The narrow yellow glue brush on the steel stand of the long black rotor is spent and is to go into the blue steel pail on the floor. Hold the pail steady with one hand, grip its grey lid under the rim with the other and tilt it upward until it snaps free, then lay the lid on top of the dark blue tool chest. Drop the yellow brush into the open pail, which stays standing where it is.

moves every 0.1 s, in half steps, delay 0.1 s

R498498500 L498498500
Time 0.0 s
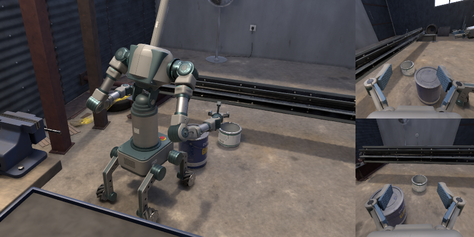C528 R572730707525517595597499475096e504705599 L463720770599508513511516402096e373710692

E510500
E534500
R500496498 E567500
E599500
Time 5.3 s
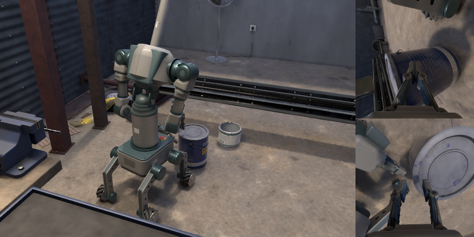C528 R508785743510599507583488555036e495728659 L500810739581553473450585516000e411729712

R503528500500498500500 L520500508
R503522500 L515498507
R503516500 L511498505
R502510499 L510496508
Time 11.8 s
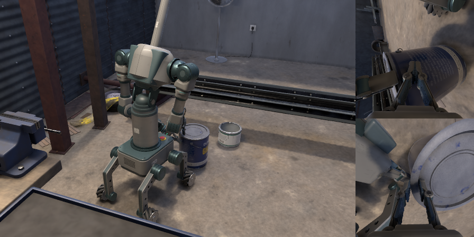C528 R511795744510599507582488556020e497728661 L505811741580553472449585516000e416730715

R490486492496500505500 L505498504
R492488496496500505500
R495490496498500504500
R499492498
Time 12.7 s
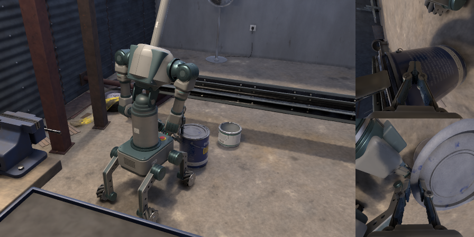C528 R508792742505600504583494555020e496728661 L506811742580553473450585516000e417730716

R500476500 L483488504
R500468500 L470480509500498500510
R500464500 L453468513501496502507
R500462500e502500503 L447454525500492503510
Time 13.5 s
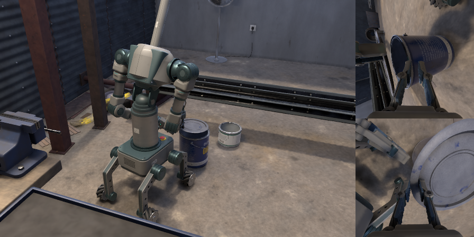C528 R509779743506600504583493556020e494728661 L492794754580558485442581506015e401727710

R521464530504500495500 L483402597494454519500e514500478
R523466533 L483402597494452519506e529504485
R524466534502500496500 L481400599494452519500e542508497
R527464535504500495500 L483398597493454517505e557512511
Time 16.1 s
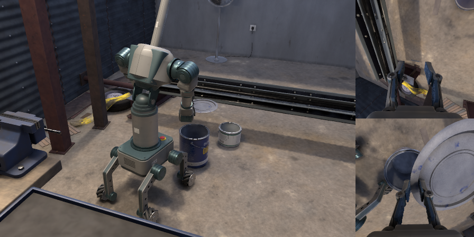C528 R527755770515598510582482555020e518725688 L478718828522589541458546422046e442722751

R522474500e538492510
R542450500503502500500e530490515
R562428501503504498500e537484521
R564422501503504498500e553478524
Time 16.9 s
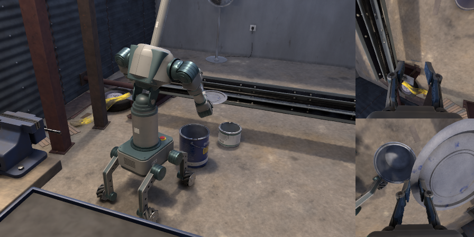C528 R544736771517598511583480552020e548716693 L478718828522589541458546422046e442723751

R582410489503506498500e615414497
R588404487505506497500e602412492
R586404484503504498500e587414488
R585404482502504496500e575416484
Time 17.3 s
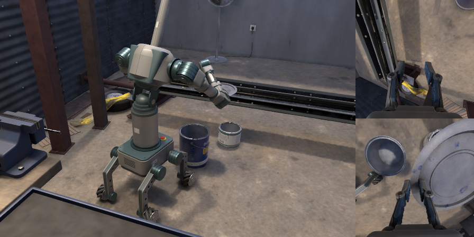C528 R561718769518598513585478548020e572699693 L478718828522589541458546422046e442723751

R584404478502506496500e565418481
R584406473504506495500e558420474
R584406470504506495500e550424470
R582406467501504494500e543426470
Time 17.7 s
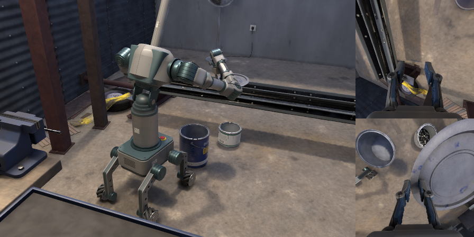C528 R579698765520597514586476545020e587681689 L478718828522589541458546422046e442723751

R581406465501504494500e537426469
R579406462501506494500e532428465
R578406458503506493500e528428463
R576408452e522432462
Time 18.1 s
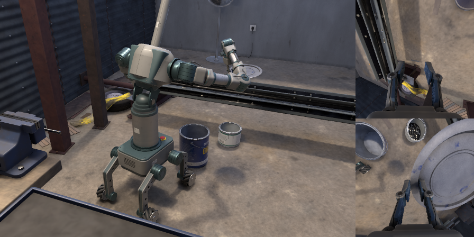C528 R595681759523596514586473543020e596665681 L478718828522589541458546422046e442723751

R575408450501504494500e517432461
R572406450501506494500e512432465
R570406446503506493500e509434464
R568408443501506494500e506436467
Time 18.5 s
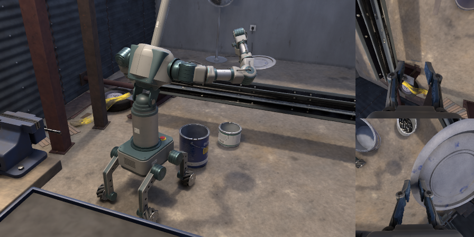C528 R614660748526596514587471539020e600650672 L478718828522589541458547422046e442722751

R567408439501504494500e502436464
R566408437501504494500e498436470
R563408434501506492500e495436469
R558410433e492438471
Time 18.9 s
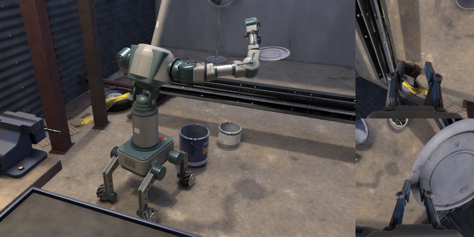C528 R629641736528595514588468536020e601636664 L478718828522589541458546422046e442722751

R557410431501504494500e488438476 Le500498500
R553406426500506493500e484436477
R549410424500506493500e483438483
R547414428500504493500e483442493
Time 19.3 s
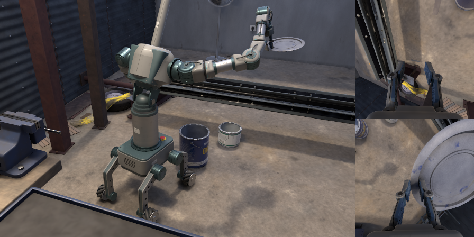C528 R642623721532594514588466533020e599622657 L478718828522589541458546422046e442722751

R540424438498504494500e482450505
R528444456498504494500e486462508
R516462474
R504480488
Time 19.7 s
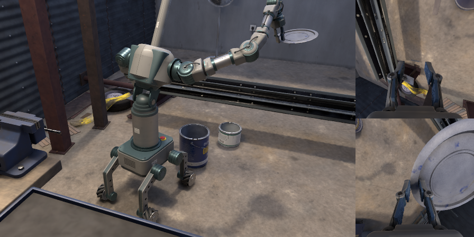C528 R652608708534593513588464530020e595611655 L478718828522589541458546422046e442723751

hold
hold
hold
hold
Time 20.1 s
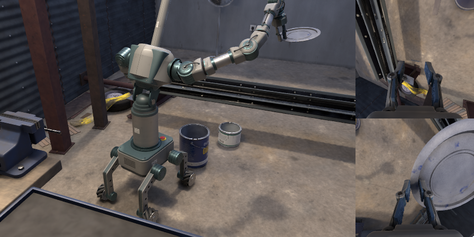C528 R653606706535593512588463530020e594610655 L478718828522589541458546422046e442722751

hold
R496494501
R494494502
hold
hold
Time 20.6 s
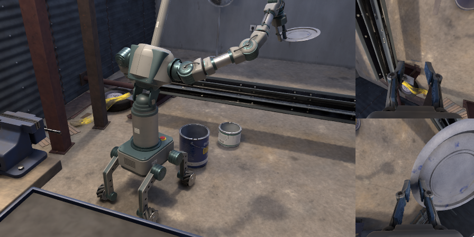C528 R653606706535593512588463530020e594610656 L478718828522589541458546422046e442722751

hold
B500500498
B498498492
R496494498 B496494482
B494490470
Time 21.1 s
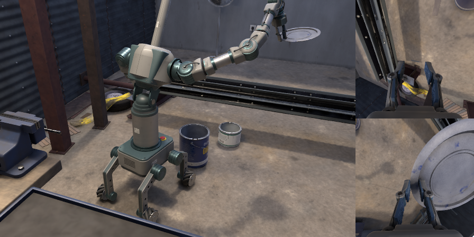C528 R653606705535593512588463530020e594610654 L479718828522589541457546422046e443722751

B492488460
B489485450
B487483441
B486481434
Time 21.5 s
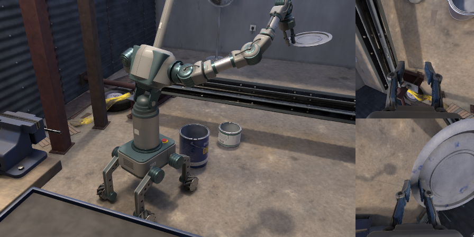C528 R657606676536593508591463519020e594610632 L499718818527589538449546428046e454722746

B485480428
B484479424
B483478421
B482477420
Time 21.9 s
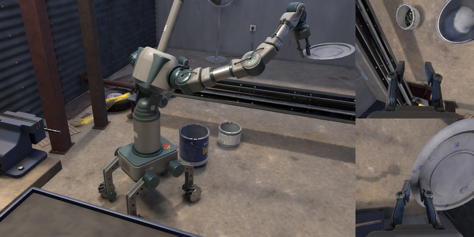C528 R658606622537593500593463500020e586610593 L533718794534589532435546440046e473722733

B482477421
B483478423
B485479426
B486481431
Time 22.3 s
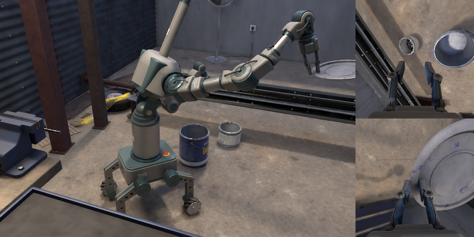C528 R644606563536593492590463478020e568610552 L563718760540589523422546457046e491722715

B487483438
B488485447
B491487456
B493490466
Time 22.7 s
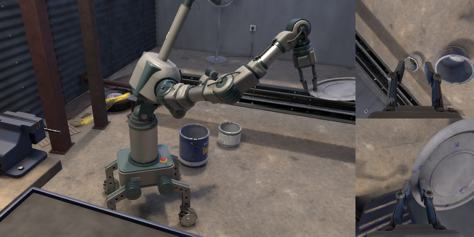C528 R626606524534593486585463463020e547610523 L580718732543589516416546471046e502722698

B495493477
B498496488
B501498494
B504498492
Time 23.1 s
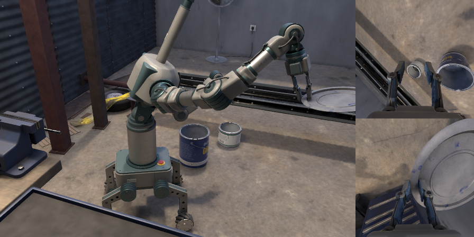C528 R614606504533593483581463455020e537610513 L587718715545589512414546479046e505722690

B507496484
B510493475
B514491466
B517489458
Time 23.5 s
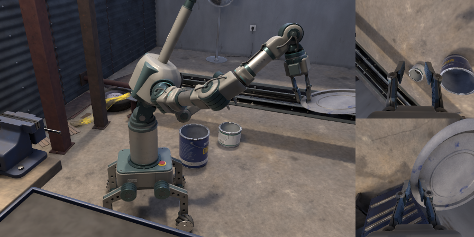C528 R610605496532593480579463452020e534610508 L594718708546589509413546483046e511722687

B520487450
B522485443
B524483437
B526481432
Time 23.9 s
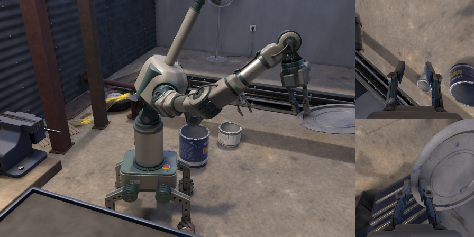C528 R599606470529593476571463441020e525610492 L613718682546589503412546496046e528722673

B528480428
B530479423
B531478420
B531477418
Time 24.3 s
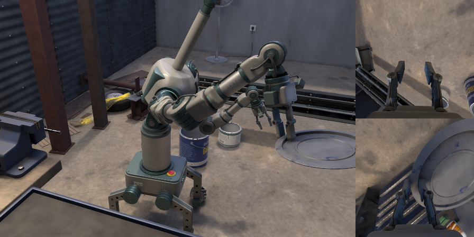C528 R574606434523593471557463427020e507610473 L633718639546589493413546515046e549722648

B532477417
B532477416
B532477417
B531478419
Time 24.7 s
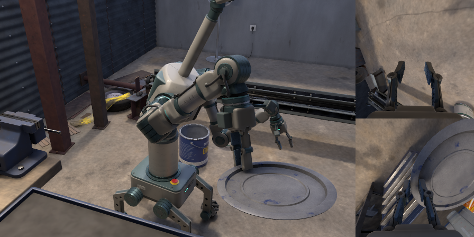C528 R537606401515593466537463415020e482610455 L645718585542589482419546536046e565722615

B530479422
B528479426
B526480430
B525482435
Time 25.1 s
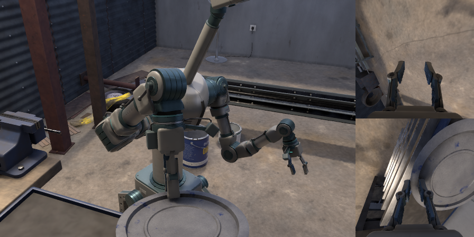C528 R496606380507593464516463409020e455610445 L643718533537589473429546554046e573722581

B523485441
B520487448
B517488455
B515490463
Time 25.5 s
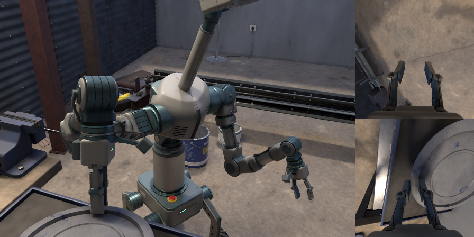C528 R461606370500593463500463407020e433610442 L634718494532589466440546566046e573722554

B512492471
L501498503 B508495479
B504497488
hold
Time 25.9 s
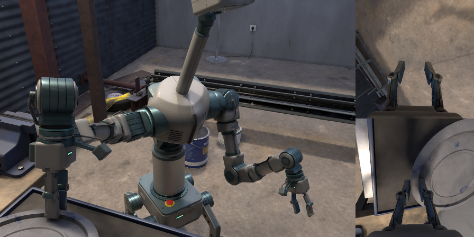C528 R443606367497593463491463407020e421610441 L626718475528589464447546571046e572722540

hold
hold
hold
hold
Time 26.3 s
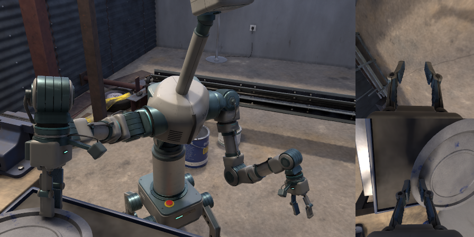C528 R442606368496593463490463408020e420610441 L626718474528589463447546571046e571722540

R502506504505500499500e508492498
R506516506514500499500e517484498
R509526505520500498500e524482495
R510534506523500497500e526482494
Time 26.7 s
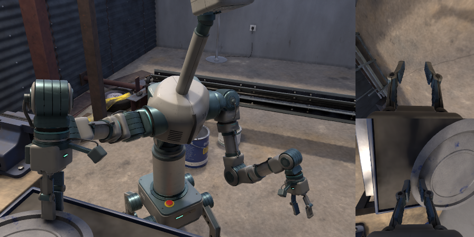C528 R443608368497595469490468406020e421608442 L626718474528589463447546571046e571722539

R506536506518502497500
R503530506510502499500
R501522505
R501512505
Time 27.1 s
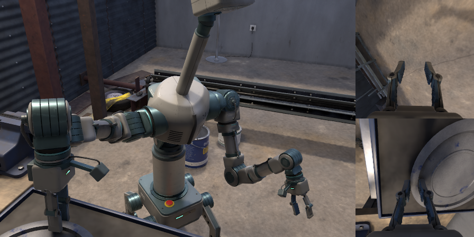C528 R444616368498598482490482402020e423607441 L626718474528589463447546571046e571723539

R502504504
hold
hold
L501498503
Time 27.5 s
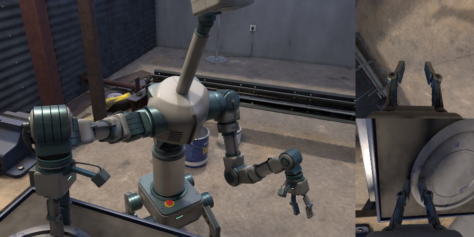C528 R444619368498598483490483402020e422609441 L626718474528589463447546571046e571723539

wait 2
R500496504
R500502504
R501506503
R502508504
R502506504
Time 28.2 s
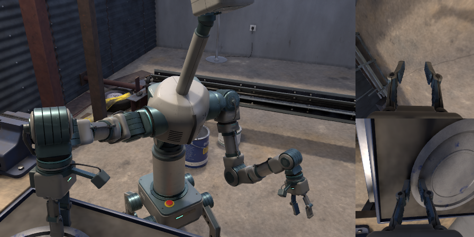C528 R444620368498598483489482402020e421610441 L626718474528589463447546571046e571723539

R500506504
R500494504
hold
hold
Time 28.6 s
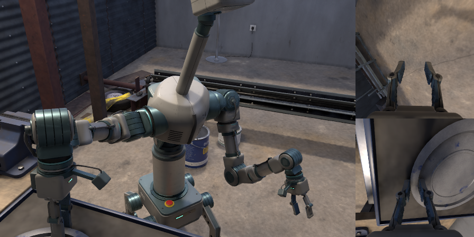C528 R444621368498598482489482402020e420611441 L626718474528589463447546571046e571723539

hold
hold
hold
R501496503500500500518
hold
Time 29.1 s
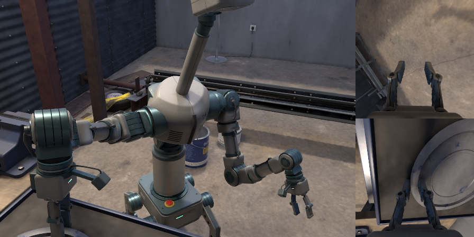C528 R444621368498598483489483402020e421610441 L626718474528589463447546571046e571723539

hold
hold
R501490505
R502478508
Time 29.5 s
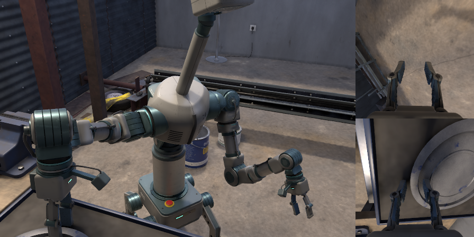C528 R444621368498599483490483402038e421610441 L626718474528589463447546571046e571723539

R502458508495500501508
R502440504486500501500
R502436501480498502500e509470512
R501444498477498503500e500482512
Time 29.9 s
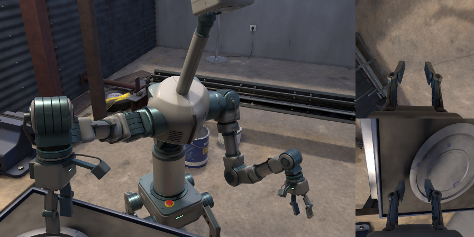C528 R444613368498598478490478403046e423607442 L626718474528589463447546571046e571723539

R501462498480500502500e496492507
R500482500e499500502
hold
hold
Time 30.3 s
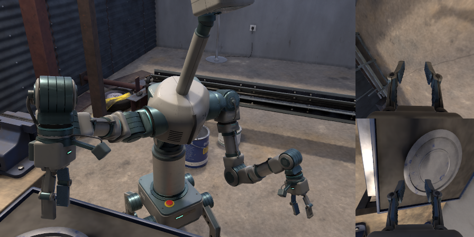C528 R444606368497594466490466406046e421604444 L626718474528589463447546571046e571723539

hold
hold
hold
B497502504
B490505510
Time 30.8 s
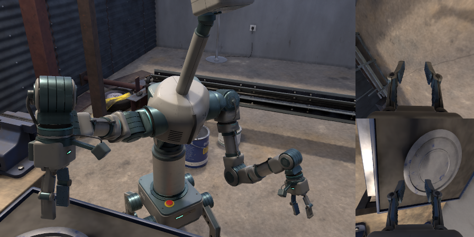C528 R444606368497594466490466406046e421604444 L626718474528589463447546571046e571723539

B483508517
B476511523
B470514530
B463516537
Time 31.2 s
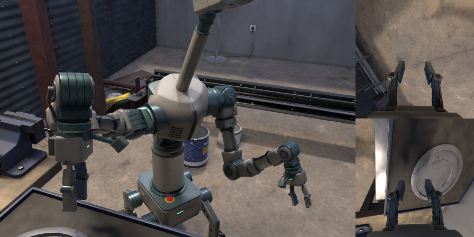C528 R454606374499594466496466406046e426604448 L630718491530589465443546568046e572723550

B457518543
B452521548
B447523552
B443524557
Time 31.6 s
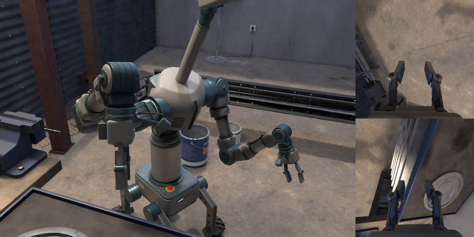C528 R477606391503594466508466406046e438604460 L635718530535589469435546560046e570723580

B439525561
B436526563
B435526565
B434527566
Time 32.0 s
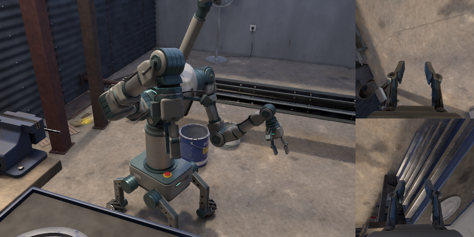C528 R504606420509594468525466409046e453604479 L634718585539589476425546547046e561723621

B433527567
B433528566
B434527566
B436526564
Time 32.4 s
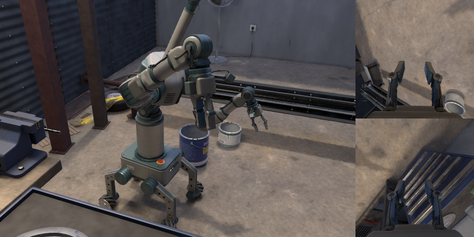C528 R526606455515594470543466416046e464604504 L621718643544589484417546531046e542723663

B438525561
B442524558
B446523554
B451521549
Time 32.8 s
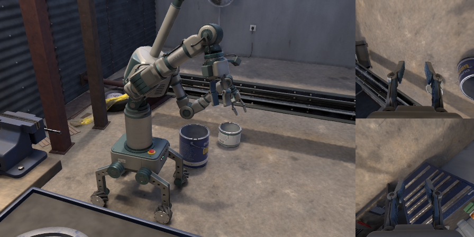C528 R539605487520594473556466424046e471604528 L602718688546589491413546517046e518723699

B456519544
B462517538
B468514532
B475511525
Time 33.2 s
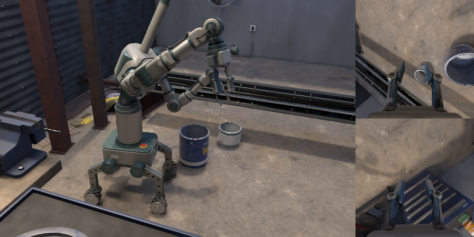C528 R546605518524594476566466433046e472604546 L579718725546589498412547504046e496723722

B482508519
B489505512
B495503505
B499506506
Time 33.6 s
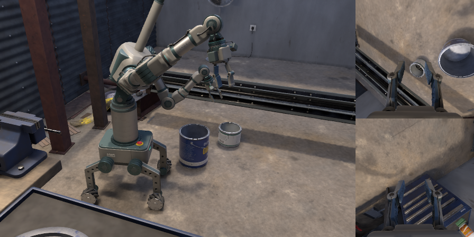C528 R547605528525594477569466437046e472604554 L570718737547589500411547500046e486723731

B501514513
B500524524
B499535534
B498544543
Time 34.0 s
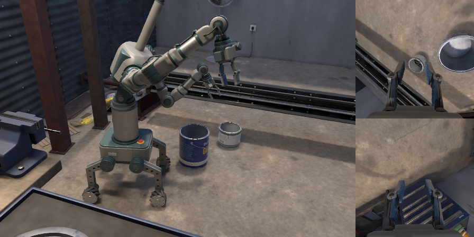C528 R556607539526594480573467440046e478604562 L568718750546589504412546496046e484723739

B498551550
B498557557
B497561563
B496565568
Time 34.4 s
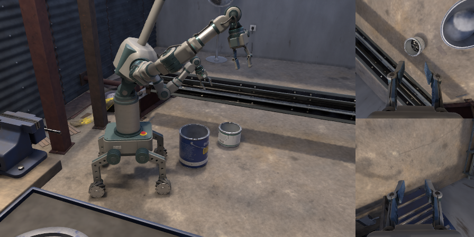C528 R577606588529594483581466452046e496603594 L556718797545589510413546481046e475723770

B495568570
B495569571
B496568570
B496566568
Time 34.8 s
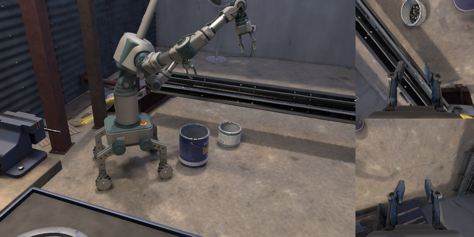C528 R593605653532594489589466470046e512604640 L529718853542589519419546464046e456723809

B496563564
B497558559
B498551552
B498543545
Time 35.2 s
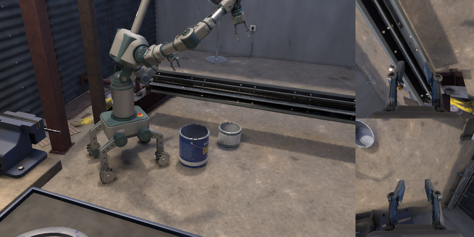C528 R596605712534594495593466487046e519604686 L496718897538589526427546449046e432723841

B498535537
B499525526
B500515516
B501506506
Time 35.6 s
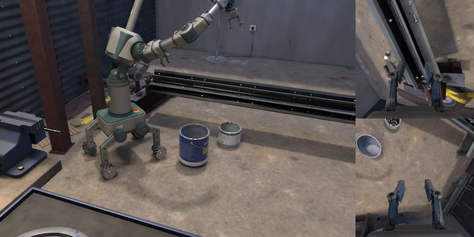C528 R592605743534594498594466497046e519604713 L475718917536589530433546442046e415723857

B506504498
B515508491
B526514485
B536519479
